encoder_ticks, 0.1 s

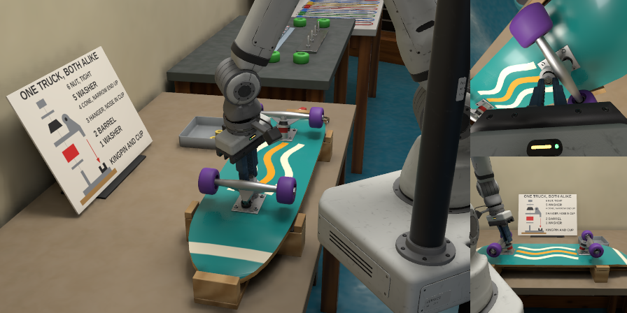R joints -58 20 133 -29 32 -117, 303 278 954, 20 -16 -97, -32 92 -22, 14. Torso joints 553. Base. Camera -651 718 1489, 83 -36 -43, -41 -91 -3
1392,2280,3566,1718,2407,720,14,553,0,0,2048

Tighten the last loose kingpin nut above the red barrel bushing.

1392,2280,3566,1718,2407,720,9,553,0,0,2048
